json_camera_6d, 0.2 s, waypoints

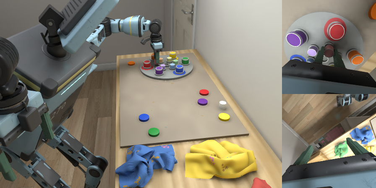R -232 123 508, 6 85 53, 32 -52 79, 110. L 97 -209 1486, 6 85 52, -20 -50 84, 29. Base. Camera 1484, -6 -85 -53
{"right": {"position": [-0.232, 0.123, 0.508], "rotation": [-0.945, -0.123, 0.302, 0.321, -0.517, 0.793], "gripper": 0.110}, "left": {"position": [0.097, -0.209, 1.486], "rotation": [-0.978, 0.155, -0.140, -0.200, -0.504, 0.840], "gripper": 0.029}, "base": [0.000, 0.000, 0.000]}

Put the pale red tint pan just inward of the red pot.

{"right": {"position": [-0.232, 0.123, 0.508], "rotation": [-0.945, -0.123, 0.302, 0.321, -0.518, 0.793], "gripper": 0.110}, "left": {"position": [0.098, -0.198, 1.492], "rotation": [-0.978, 0.154, -0.140, -0.200, -0.504, 0.840], "gripper": 0.000}, "base": [0.000, 0.000, 0.000]}
